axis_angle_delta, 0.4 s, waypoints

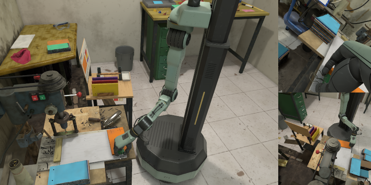R 307 414 476, 10 3 -99, 87 49 10, 14, tips 20 33 149, 21 80 150, 8 53 90, -13 49 80. Base. Camera 60 1142 1561, 16 -77 -62, -97 -23 3

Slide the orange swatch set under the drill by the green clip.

position: 0.0 0.0 -0.1; gripper: 0.9; thumb: 0.0 0.4 0.0; index: 0.0 -0.4 0.0; middle: 0.0 0.0 0.0; ring: 0.0 0.0 0.0
base: 0.0 0.0 0.0
